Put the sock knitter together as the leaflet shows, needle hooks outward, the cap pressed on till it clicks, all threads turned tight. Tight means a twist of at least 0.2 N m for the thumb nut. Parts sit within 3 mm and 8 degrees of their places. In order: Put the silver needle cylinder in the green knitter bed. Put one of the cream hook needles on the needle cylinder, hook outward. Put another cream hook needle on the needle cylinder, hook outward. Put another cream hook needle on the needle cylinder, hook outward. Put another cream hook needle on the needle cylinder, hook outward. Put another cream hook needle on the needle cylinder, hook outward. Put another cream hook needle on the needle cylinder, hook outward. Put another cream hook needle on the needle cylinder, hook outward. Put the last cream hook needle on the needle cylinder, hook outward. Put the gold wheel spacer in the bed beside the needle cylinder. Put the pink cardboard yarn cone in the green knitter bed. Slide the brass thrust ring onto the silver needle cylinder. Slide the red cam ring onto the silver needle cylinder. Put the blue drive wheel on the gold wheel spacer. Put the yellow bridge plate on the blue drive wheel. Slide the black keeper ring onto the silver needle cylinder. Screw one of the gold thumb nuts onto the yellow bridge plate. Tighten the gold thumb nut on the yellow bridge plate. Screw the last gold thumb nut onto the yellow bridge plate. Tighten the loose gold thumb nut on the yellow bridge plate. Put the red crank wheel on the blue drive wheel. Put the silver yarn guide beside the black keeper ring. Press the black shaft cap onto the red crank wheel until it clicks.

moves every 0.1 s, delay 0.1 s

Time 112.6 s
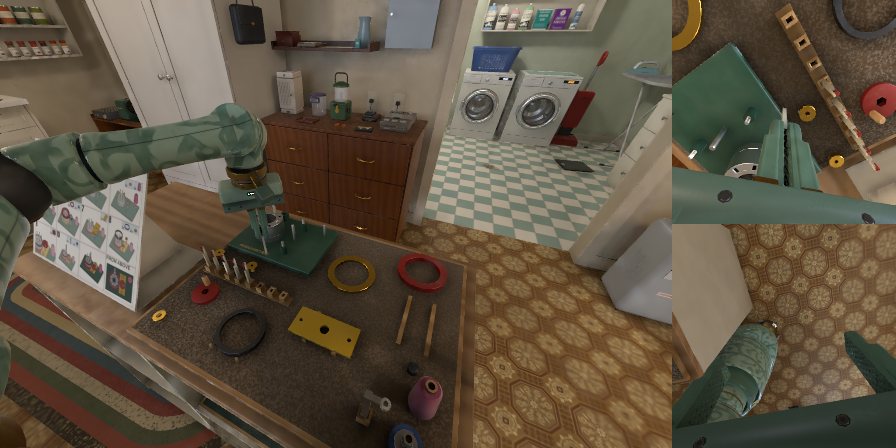C537 R610559258499600500591501459110e628524191 L460585360501600500412501452003e401532319

L502493528501460500500
L501493528501461500500
L502493528501461500500
L502495528500460500500
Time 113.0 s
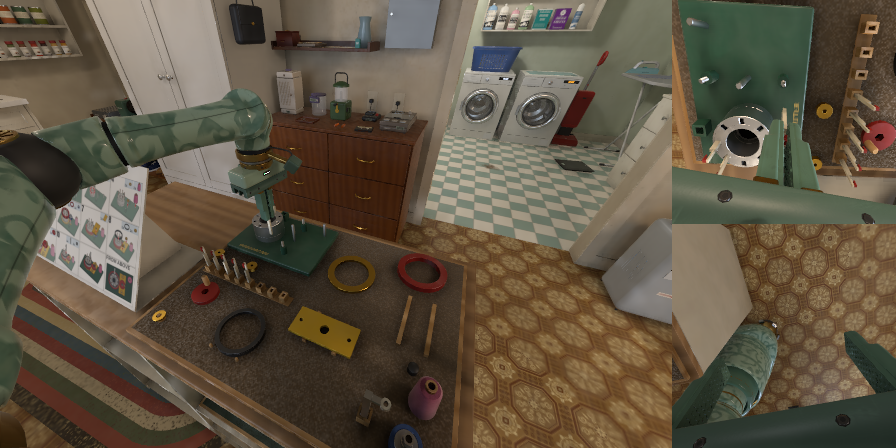C537 R610559258499600500591501459110e628524191 L461582373501600500456500410003e410529323

L502497528500460500500e525491509
L502499527501463500500
L502500525501466501500
L501502518501474500500
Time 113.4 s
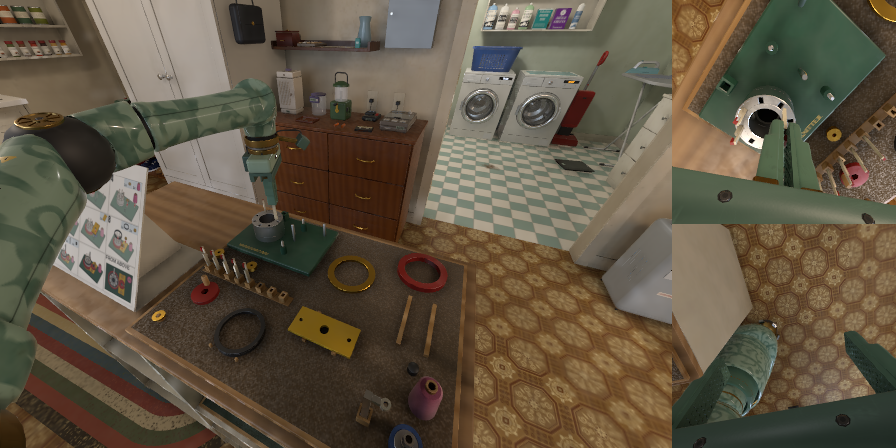C537 R610559258499600500591501459110e628524191 L461581384501600500507500400003e418526325

L501504511501483500500
L500503505501492500500
hold
L500499500
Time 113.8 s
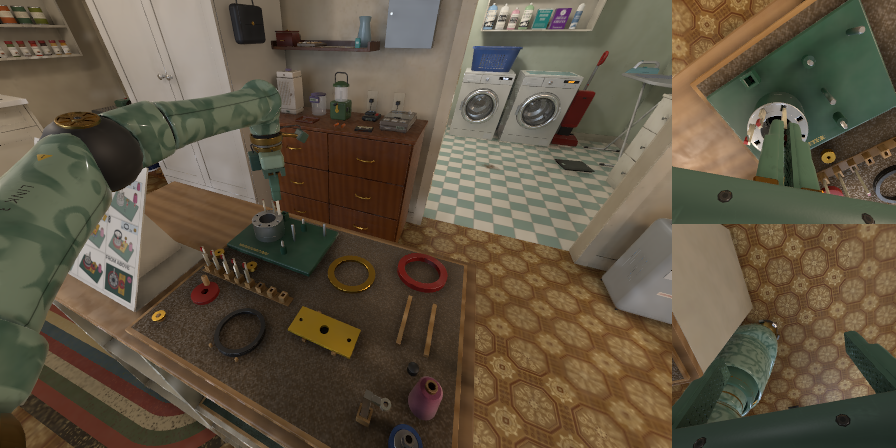C537 R610559258499600500591501459110e628524191 L462582390500600501535500406003e424527327

L500499500500500500500
hold
hold
L500501499
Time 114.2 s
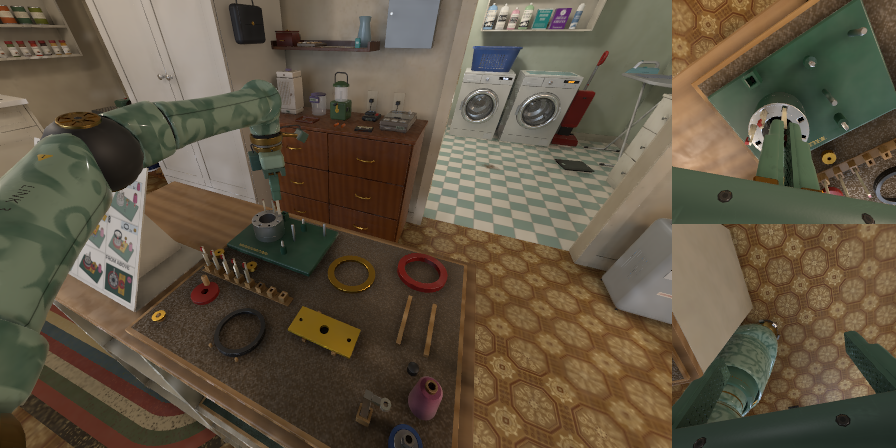C537 R610559258499600500591501459110e628524191 L462582390500600501535501406003e425527327

L500502499
L500504500
L500506500
hold
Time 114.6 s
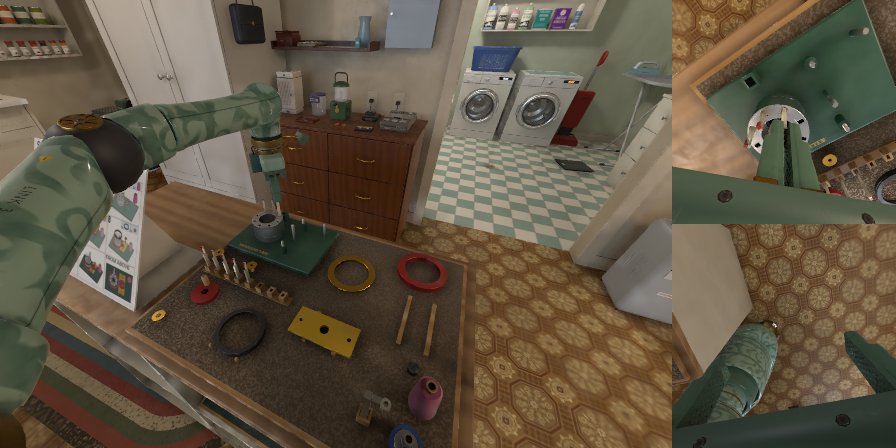C537 R610559258499600500591501459110e628524191 L462584390500600501535501406003e425528327

hold
hold
L500507499
L500514499
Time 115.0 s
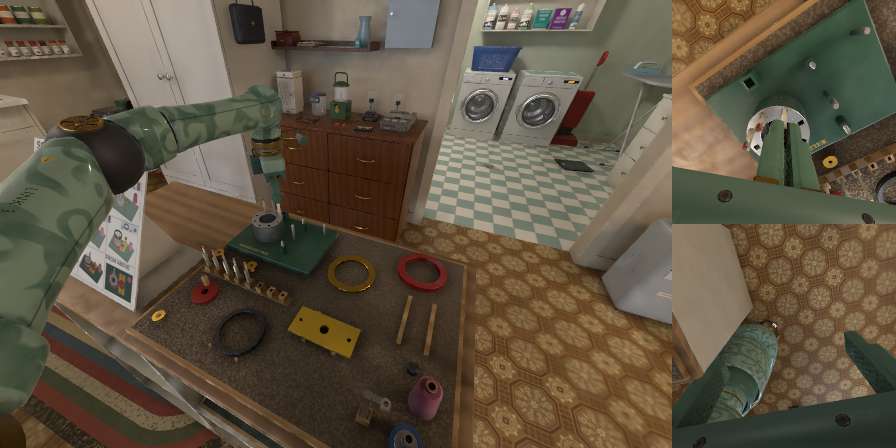C537 R610559258499600500591501459110e628524191 L462585390500600501535501406003e424528328

L499517500
L499515500
L499509499
hold
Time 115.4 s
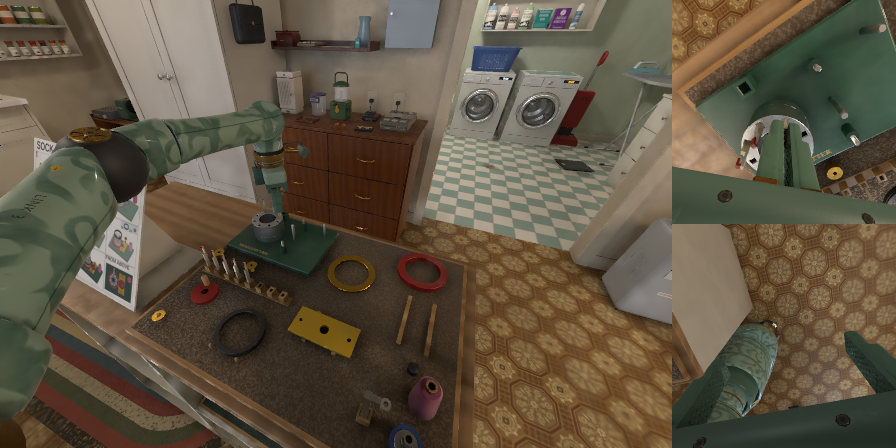C537 R610559258499600500591501459110e628524191 L462592390500600501535500406003e424531328

hold
hold
L500501500500500500510
hold
hold
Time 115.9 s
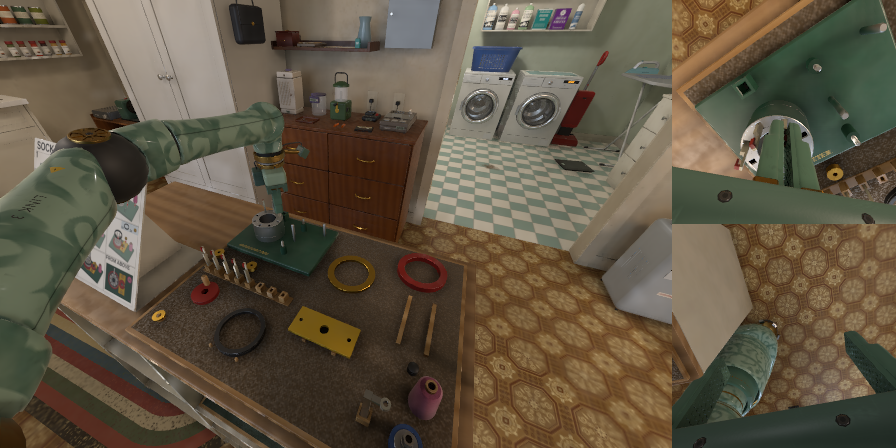C537 R610559258499600500591501459110e628524191 L462592390500600501535501406013e424532328

hold
L500491499
L500477499
L499473496500498500500
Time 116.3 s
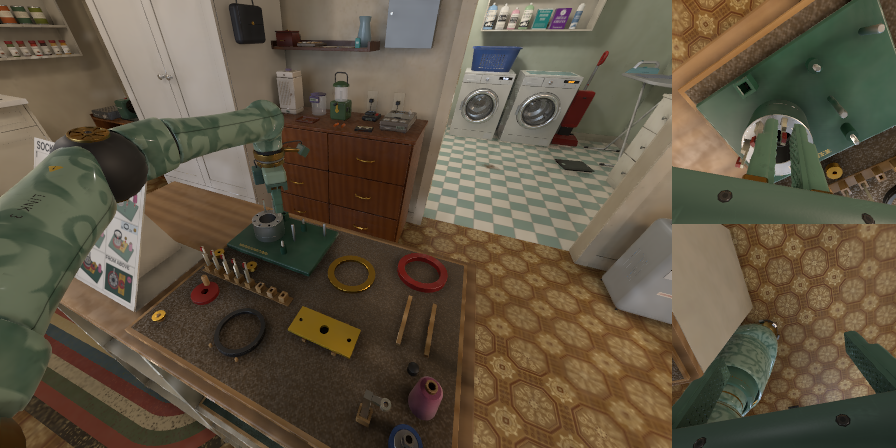C537 R610559258499600500591501459110e628524191 L462589390500600501535501406013e424531328

L497483489500495500500e490486496
L495493479500490500500
L492500468500484500500
L490505459499480500500
